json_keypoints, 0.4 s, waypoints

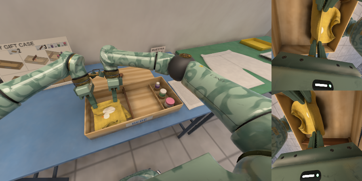R 493 -14 93, -37 10 -92, 93 1 -37, 3. L 486 86 95, -37 -10 -92, -93 0 37, 7. Base. Head -18 48. Camera 174 -24 494, 64 -21 -74, -31 -95 0
{"right": {"points": [537.9, -25.8, 204.0, 482.2, -14.0, 97.7, 503.8, -13.7, 89.0]}, "left": {"points": [529.9, 97.8, 205.6, 473.5, 85.7, 99.5, 498.2, 85.6, 89.7]}, "base": [0.0, 0.0, 0.000], "head": [-0.313, 0.837]}

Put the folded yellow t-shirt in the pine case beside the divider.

{"right": {"points": [555.2, -26.4, 184.3, 503.6, -14.1, 76.2, 522.7, -13.9, 69.0]}, "left": {"points": [546.9, 97.4, 186.3, 493.7, 85.3, 78.5, 519.4, 85.2, 69.3]}, "base": [-0.1, -0.2, 0.000]}
